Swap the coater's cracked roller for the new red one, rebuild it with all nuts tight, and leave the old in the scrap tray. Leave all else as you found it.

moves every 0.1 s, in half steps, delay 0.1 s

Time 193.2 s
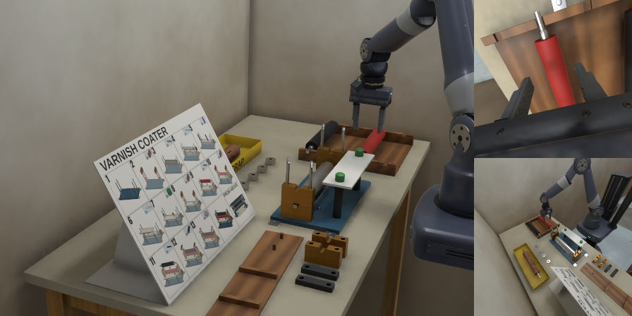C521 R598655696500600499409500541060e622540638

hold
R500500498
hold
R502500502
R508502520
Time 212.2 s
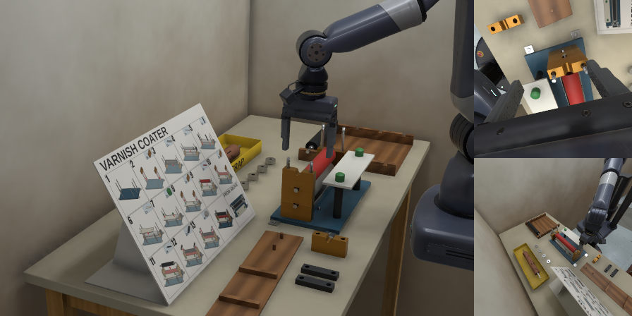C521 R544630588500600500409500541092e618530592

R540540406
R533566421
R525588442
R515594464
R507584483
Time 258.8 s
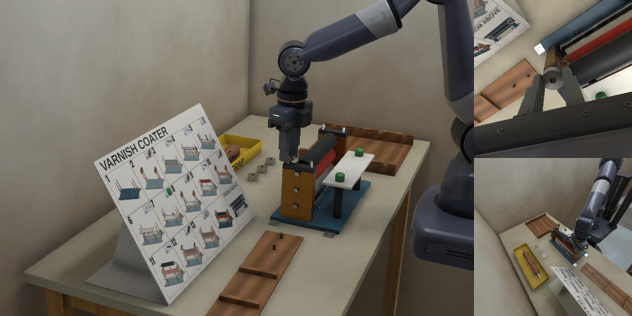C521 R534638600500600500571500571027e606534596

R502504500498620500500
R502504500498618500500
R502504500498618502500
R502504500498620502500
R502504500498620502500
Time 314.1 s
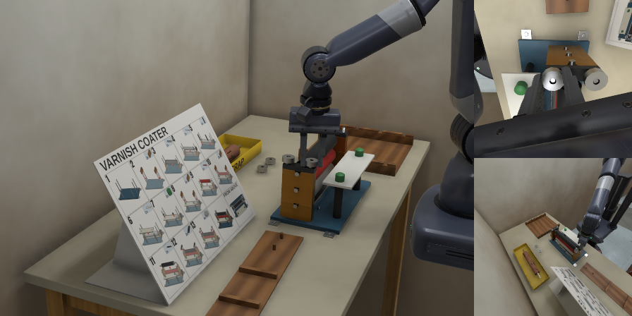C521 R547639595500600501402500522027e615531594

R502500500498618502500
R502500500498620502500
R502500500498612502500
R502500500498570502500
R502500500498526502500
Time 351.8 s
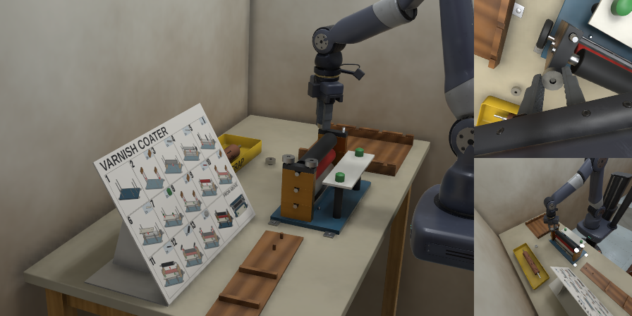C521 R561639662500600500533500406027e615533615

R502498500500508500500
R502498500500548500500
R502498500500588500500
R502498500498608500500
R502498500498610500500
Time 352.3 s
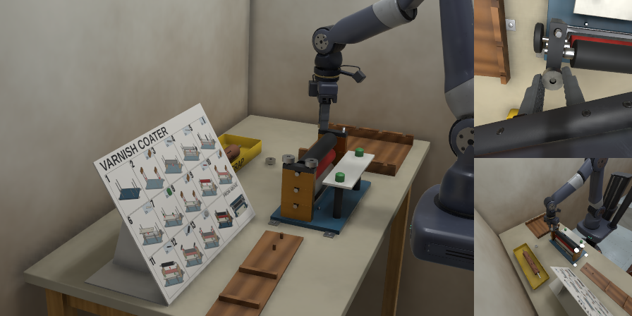C521 R561639662500600500489500401027e615533615

R502498500498612502500
R502498500498610502500
R502498500498610502500
R502498500498610502500
R502498500498612502500
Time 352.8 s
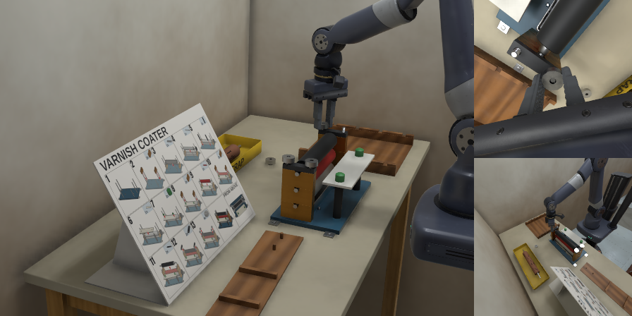C521 R561639662500600500409501459027e615533615

R502498500498610502500
R500498500498612502500
R500498500500612502500
R500498500500612502500
R500498500500612502500
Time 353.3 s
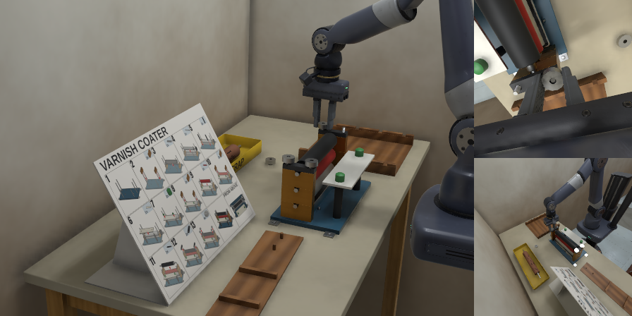C521 R562639662501600500418501558027e615534615

R500498500500612502500
R500498500500614502500
R500498500500612502500
R500500500500606502500
R500500500500568502500
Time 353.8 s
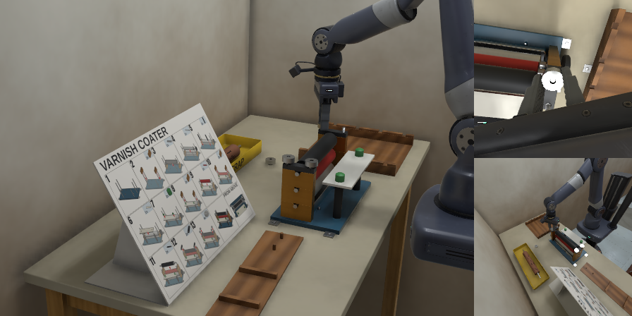C521 R562639662500600500507500600027e615534615

hold
hold
hold
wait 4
R502500500500504500518
hold
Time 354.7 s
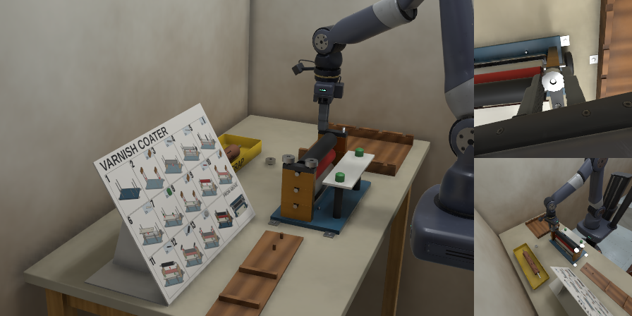C521 R561639662500600500526500596028e615533615

R502500500
hold
R502488500
R502468500
R497458504500480500500
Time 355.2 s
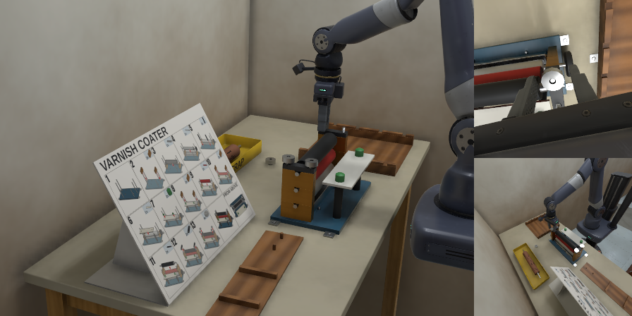C521 R562639662500600500528500596046e615533615

R488462510500446500500
R471472523500414500500
R454482538500394500500
R440492550502388500500
R430498558502386500500
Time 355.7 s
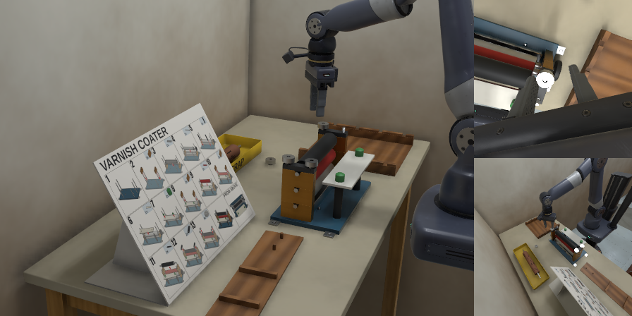C521 R556630667500600499471500596046e613534617

R428508560502384500500
R428522560502382500500
R437540551502384500500
R447560543502384500500
R462576531502386500500
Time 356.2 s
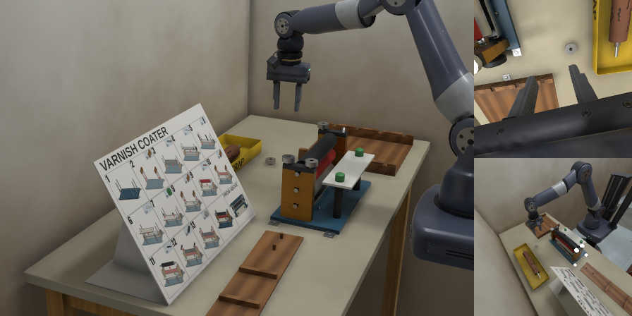C521 R535637684500600500400500508046e594550633

R473588523502386500500
R483588515500384500500
R490580508500384502500
R495566503502390502500
R500548500502402500500
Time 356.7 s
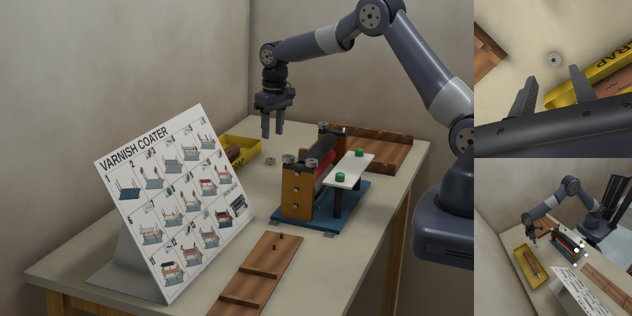C521 R529657688500600499437499422046e586560639

R500526500502430500500
R502510500500466500500
hold
hold
hold
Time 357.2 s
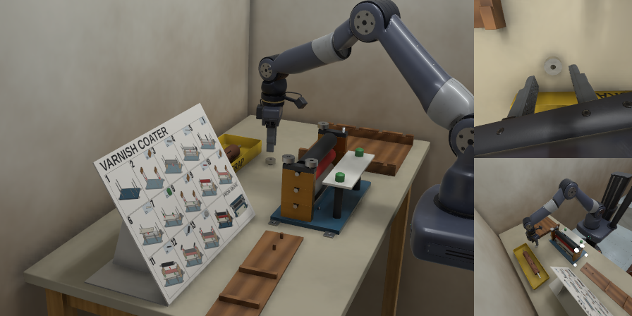C521 R529665689500600499484500401046e585563641

hold
hold
hold
R502496498
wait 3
R500522498
R500544498
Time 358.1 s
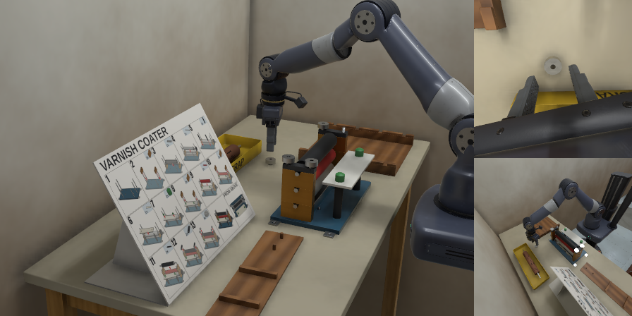C521 R529665689500600500484500401046e585563641

R502554500
R502548500
R502530498
hold
R502498498
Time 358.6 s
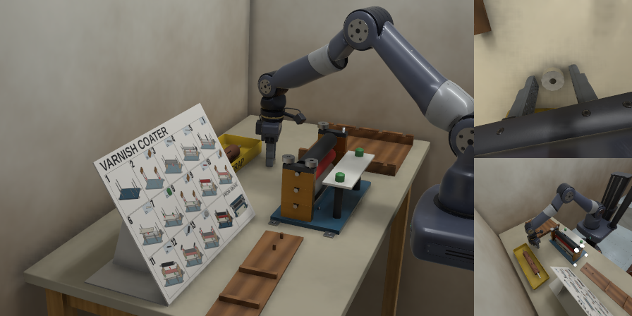C521 R529676688500600499484500401046e582569643

hold
R502498500500500500460
R502498500500500500460
R502498500502500500460
R502498498502500502466
R500498498
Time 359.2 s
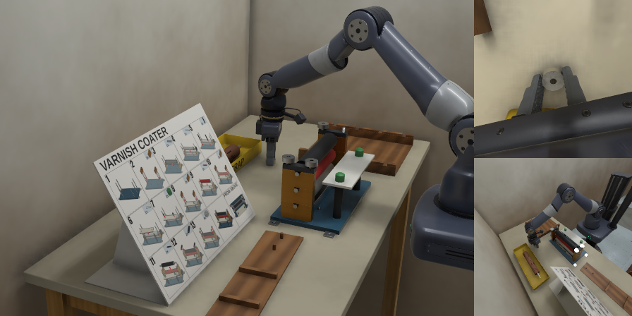C521 R529676689500600500484500401027e582569643

R500498500500500500500
hold
R502498498
hold
hold
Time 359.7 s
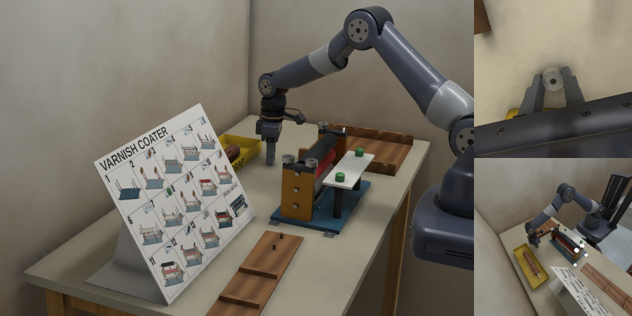C521 R529676689500600500484500401027e582568643

hold
R502474500
R502446500500494500500
R504414499500470500500
R507394495500444500500
R514378490500422500500
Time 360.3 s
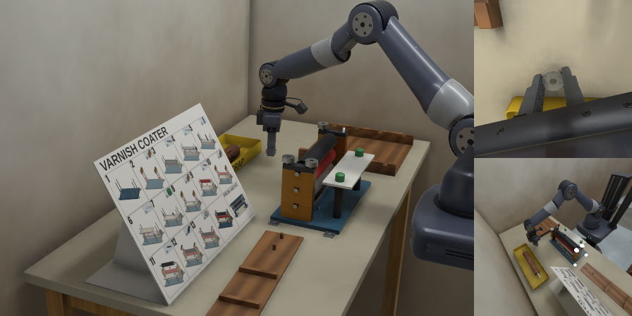C521 R529663688500600500499500400027e586560639

R521374484500412500500
R537380474500408500500
R554392463500408498500
R575418449502406498500
R589448437502406500500
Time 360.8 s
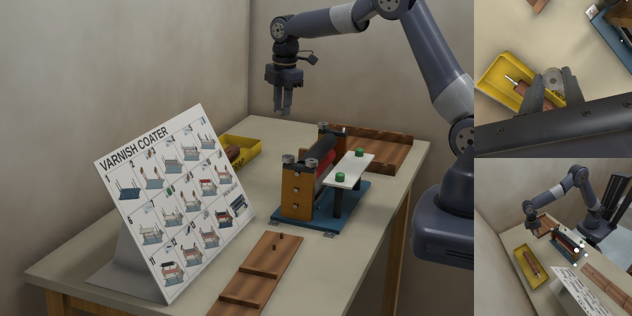C521 R539632682500600500573500432027e602543627

R599478429500406500500
R606492424500404498500
R605500426500408498500
R598504431500408498500
R573514448500416500500
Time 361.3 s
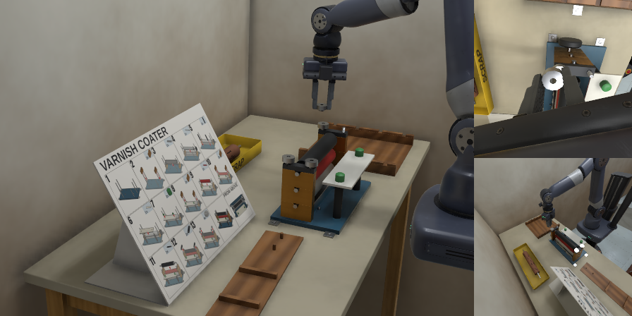C521 R563627664500600500600500504027e620531612

R547524468500430500500
R523530486500460498500
R507528495500484498500
R500518500
hold
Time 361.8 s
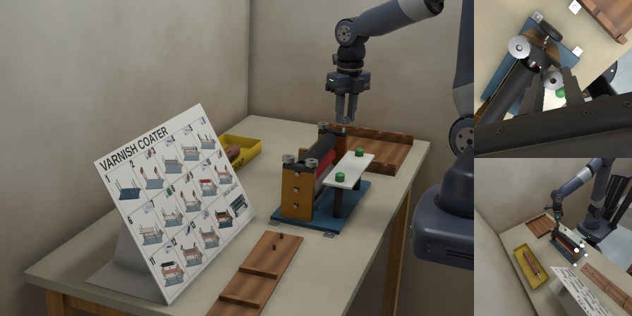C521 R574633656500600500585500552027e626529607

hold
R500498500
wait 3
R500500502
hold
R500500500
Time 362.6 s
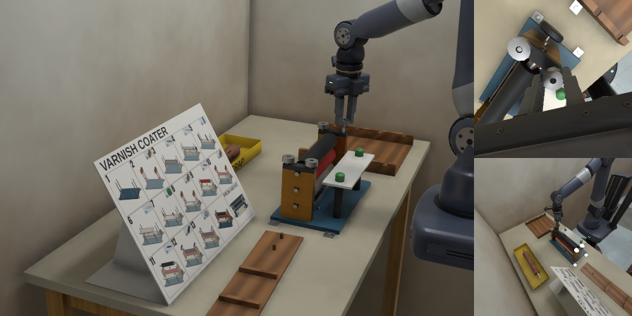C521 R574634656500600500585500552027e626529607

hold
hold
R502510500
R502522498
hold
R500504498
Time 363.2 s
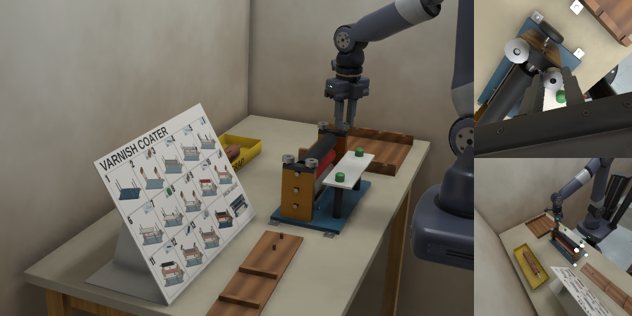C521 R574637656500600500585500552027e625530608

hold
hold
R502506498
R502510498500508502500
R500510498498550502500
R500510498498594500500
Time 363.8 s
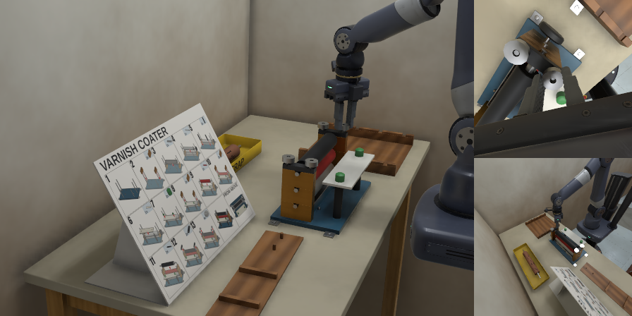C521 R574637656500600501586500551027e625530608

R500510498498612500500
R500510498498618502500
R500510498498620502500
R500510498498618502500
R500510498498620502500
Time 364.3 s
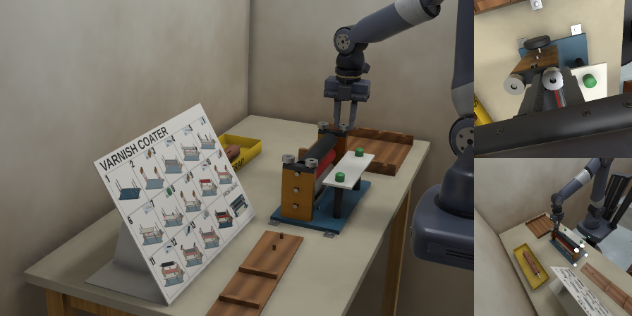C521 R574638656500600501589500455027e624530608

R500510498498620502500
R500510498498620502500
R500510498498620502500
R500510498498622502500
R500510498498620502500
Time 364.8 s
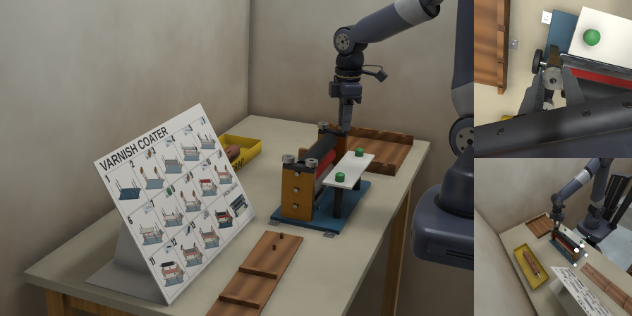C521 R574638656501600501500501400027e624530608

R500510498498620502500
R500510500498620502500
R500510500498620502500
R500510500498620502500
R500510500498620502500
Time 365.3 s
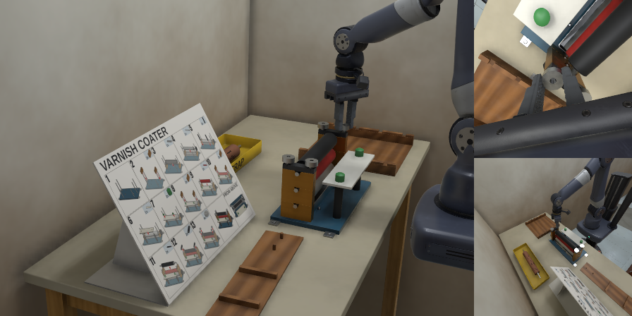C521 R574638656500600500406501466027e624530609

R500510500500618502500
R500510500500620502500
R500510500498622502500
R500510500498618502500
R500510500500618502500
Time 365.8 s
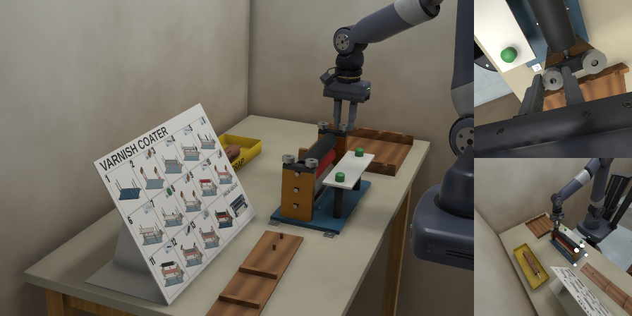C521 R574638656501600500420500561027e624530609

R500510500500620502500
R502510498498622502500
R502510498498620502500
R502510498498610502500
R502510498498570500500
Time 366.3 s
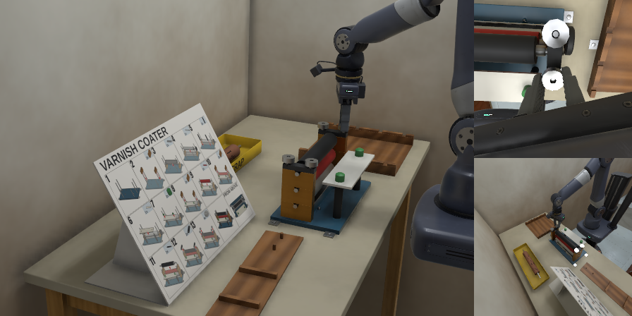C521 R574638656500600500518500598027e624530609

R502510498498528500500
hold
hold
R500506498498500500513
R502504498498492500500
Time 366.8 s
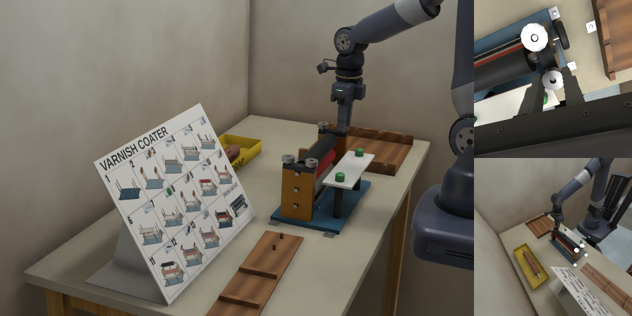C521 R574638656500600500548500588027e624530609

R502504498500450500500
R500500500500406500500
R500498500500386500500
R500498500500380500500
R502498500502380500500
